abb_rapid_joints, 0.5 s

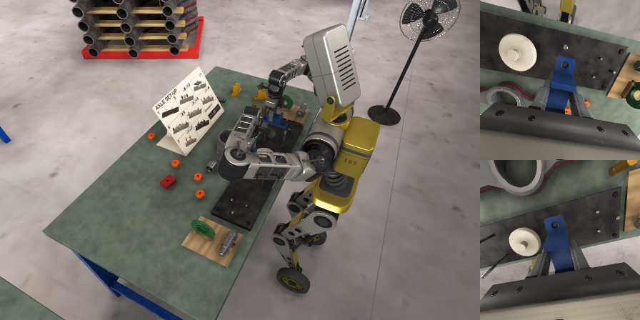R joints 89 43 -75 125 -82 102 83, 335 -135 1033, 0 0 -100, -1 -100 0, 36. L joints 118 45 -106 128 -72 81 -101, 324 140 1032, -1 0 -100, 0 100 0, 36. Torso joints 425. Base. Camera -26 929 1933, 30 -60 -74, -89 -46 1
T_ROB_R: MoveAbsJ [89.0,43.2,-75.1,125.5,-82.0,102.0,83.4], vmax, fine, tool0;
T_ROB_R: g_MoveTo 35.7;
T_ROB_L: MoveAbsJ [117.7,44.6,-106.2,128.1,-72.0,81.3,-100.9], vmax, fine, tool0;
T_ROB_L: g_MoveTo 35.7;
Set_torso [425.4];
Set_base [0.0,0.0,0.0];

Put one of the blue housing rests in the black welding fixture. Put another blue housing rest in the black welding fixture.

T_ROB_R: MoveAbsJ [89.2,43.2,-75.0,125.7,-81.8,102.1,83.6], vmax, fine, tool0;
T_ROB_R: g_MoveTo 25.7;
T_ROB_L: MoveAbsJ [118.0,44.7,-106.1,128.4,-71.9,81.3,-100.7], vmax, fine, tool0;
T_ROB_L: g_MoveTo 25.6;
Set_base [-14.7,-0.9,1.4];
